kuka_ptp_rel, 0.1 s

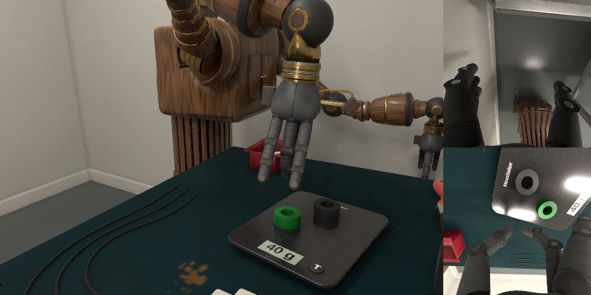R joints -29 129 84 -53 69 -108, 503 -587 868, -8 -7 -99, 25 -97 5, 15, tips 0 -17 145, 23 100 131, 0 15 146, -23 103 129. L joints 48 0 50 0 -97 90, 699 237 605, 0 0 -100, 0 -100 0, 126, tips 0 76 145, 23 -74 147, 0 -74 147, -23 -74 147. Torso joints 531. Camera 710 -1101 1077, -53 79 -30, 84 55 -3

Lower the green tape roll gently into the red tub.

R: PTP_REL {A1 -2.50, A2 0.91, A3 -3.59, A4 2.05, A5 0.03, A6 -4.29}
R: GRIP(15.1)
L: PTP_REL {A1 -0.05, A2 -0.01, A3 0.12, A4 0.00, A5 -0.06, A6 0.00}
